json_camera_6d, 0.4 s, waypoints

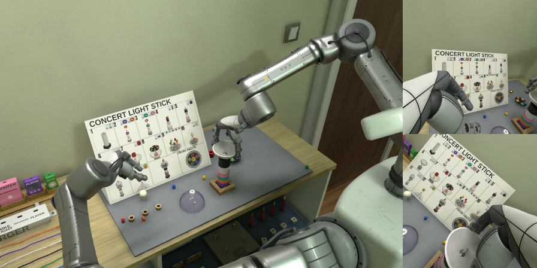R 84 47 1283, -3 81 58, -68 -45 59, 83, tips 11 1 134, 25 103 137, 7 99 136, -12 47 60. L -176 112 1092, 60 39 69, 46 53 -71, 13, tips 15 -30 134, 16 -71 135, 7 -47 80, -11 -43 71. Base. Camera 986, 3 -81 -59
{"right": {"position": [0.084, 0.047, 1.283], "rotation": [-0.735, 0.374, -0.565, -0.677, -0.447, 0.585], "gripper": 0.083, "thumb": [0.011, 0.001, 0.134], "index": [0.025, 0.103, 0.137], "middle": [0.007, 0.099, 0.136], "ring": [-0.012, 0.047, 0.060]}, "left": {"position": [-0.176, 0.112, 1.092], "rotation": [0.648, -0.749, -0.140, 0.464, 0.534, -0.707], "gripper": 0.013, "thumb": [0.015, -0.030, 0.134], "index": [0.016, -0.071, 0.135], "middle": [0.007, -0.047, 0.080], "ring": [-0.011, -0.043, 0.071]}, "base": [0.000, 0.000, 0.000]}

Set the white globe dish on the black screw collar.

{"right": {"position": [0.082, 0.059, 1.291], "rotation": [-0.735, 0.375, -0.565, -0.677, -0.447, 0.584], "gripper": 0.069, "thumb": [0.007, 0.018, 0.134], "index": [0.025, 0.102, 0.138], "middle": [0.007, 0.088, 0.135], "ring": [-0.011, 0.046, 0.060]}, "left": {"position": [-0.176, 0.112, 1.092], "rotation": [0.648, -0.749, -0.140, 0.464, 0.533, -0.707], "gripper": 0.013, "thumb": [0.015, -0.030, 0.134], "index": [0.016, -0.071, 0.135], "middle": [0.007, -0.047, 0.080], "ring": [-0.011, -0.043, 0.071]}, "base": [0.000, 0.000, 0.000]}
